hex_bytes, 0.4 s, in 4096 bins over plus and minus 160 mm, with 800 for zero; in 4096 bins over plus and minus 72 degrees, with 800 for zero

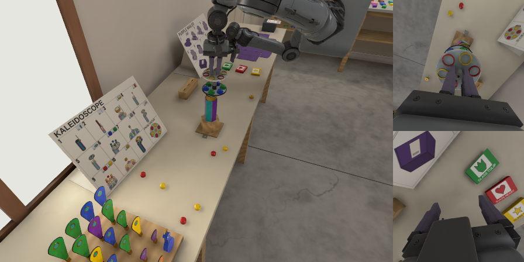R 178 685 1403, -11 98 15, 84 1 55, 94. L 74 485 916, 1 100 1, -99 1 16, 18. Base. Camera 778, 0 67 74, 100 1 0

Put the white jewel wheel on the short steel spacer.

80080080080080080000081480386B80B7CD801FFF800800800
